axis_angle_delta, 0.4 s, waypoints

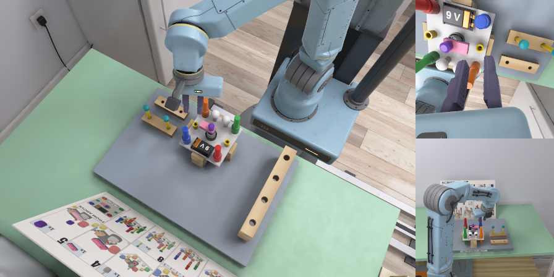R 406 -207 183, 30 14 -94, 41 -91 0, 21. Camera 713 26 852, -35 -20 -91, -51 86 1

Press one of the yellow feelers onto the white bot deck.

position: 2.7 -7.0 -4.0; rotation: -0.06 -0.79 0.60 1.3
